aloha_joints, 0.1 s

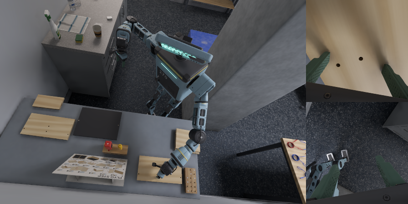R joints 90 92 -67 138 -85 93 -134, 289 -387 1076, 8 0 -100, 1 -100 0, 70. L joints 62 47 -56 52 66 -75 -74, 512 506 790, 0 1 -100, -96 -27 0, 100. Torso joints 494. Base. Camera 765 399 2058, -41 -28 -87, -76 63 15
[1.082, 0.817, -0.973, 0.914, 1.161, -1.318, -1.293, 0.91, 1.577, 1.603, -1.164, 2.404, -1.489, 1.632, -2.347, 0.64, 0.494, 0.000, 0.000, 0.000]

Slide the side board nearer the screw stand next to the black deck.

[1.084, 0.776, -0.984, 0.890, 1.138, -1.301, -1.272, 0.91, 1.584, 1.595, -1.157, 2.401, -1.485, 1.641, -2.342, 0.64, 0.493, 0.000, 0.000, 0.000]
